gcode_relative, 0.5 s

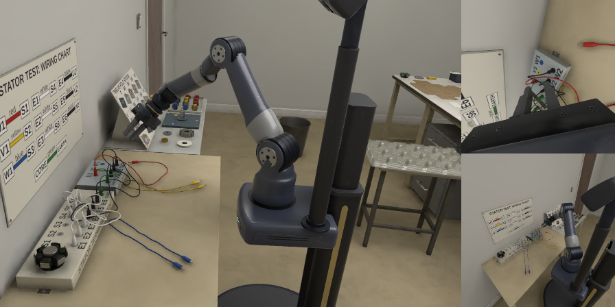R 594 -253 163, 64 29 -71, -54 -48 -69, 26. Base. Camera 274 1225 794, -4 -91 -42, -100 2 7

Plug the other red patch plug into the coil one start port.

G91 G1 X-24.9 Y-45.2 Z-8.1 A21.5 B16.4 C-25.7 S26.2
